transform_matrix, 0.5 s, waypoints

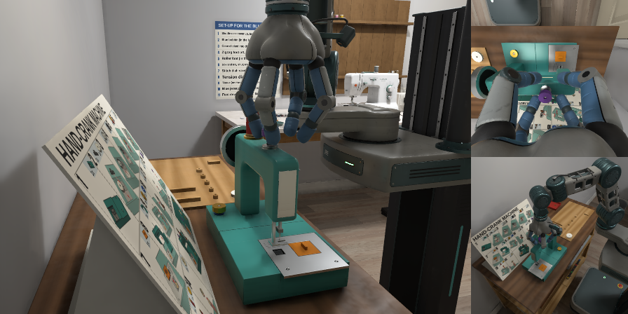R 446 317 225, 0 0 -100, 71 71 0, 46, tips 0 -32 158, 33 0 158, 0 32 158, -37 0 159. Base. Camera 657 812 324, -26 -93 -26, -96 27 0
matrix: -0.708 0.706 0.003 0.446 0.706 0.708 -0.003 0.317 -0.004 0.000 -1.000 0.225; gripper: 0.046; thumb: 0.000 -0.032 0.158; index: 0.033 0.000 0.158; middle: 0.000 0.032 0.158; ring: -0.037 0.000 0.159
base: 0.000 0.000 0.000

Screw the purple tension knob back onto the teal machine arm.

matrix: -0.708 0.706 0.002 0.461 0.706 0.708 0.000 0.309 -0.001 0.002 -1.000 0.226; gripper: 0.045; thumb: 0.000 -0.032 0.157; index: 0.033 0.000 0.157; ring: -0.032 0.000 0.158
base: 0.000 0.000 0.001
